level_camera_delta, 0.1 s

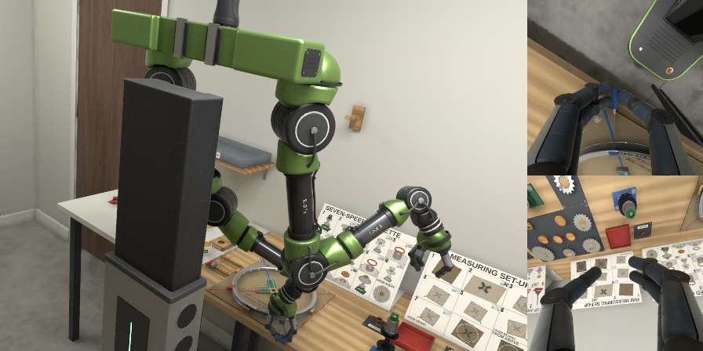R 573 560 1077, 25 93 28, -74 0 67, 38, tips 0 -28 145, 12 27 147, -12 27 147. L 196 894 1116, 12 99 -4, -98 13 15, 6, tips 0 11 146, 12 -12 146, -12 -11 146. Base. Camera 914, 5 31 95, 99 -16 0

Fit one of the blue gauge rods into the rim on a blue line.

R500500500500500500501t500500500i500500500m500500500 L501500504500500500494t500491496i500507497m500507497 B500500500
